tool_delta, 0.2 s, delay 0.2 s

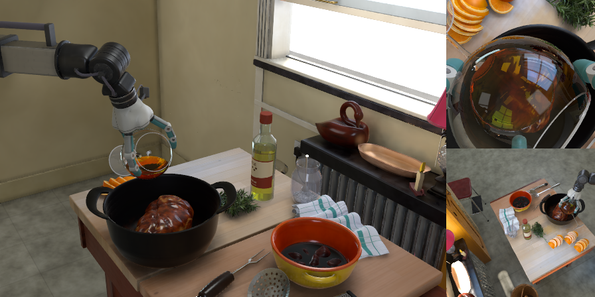R -175 521 1089, 24 95 21, 70 -2 -71, 112, tips 0 -67 147, 55 30 147, -55 30 147. Camera 780, 1 42 91, 100 -1 0

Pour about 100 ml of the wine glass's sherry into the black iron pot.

R500500500500500500485t500525500i466482495m534482495
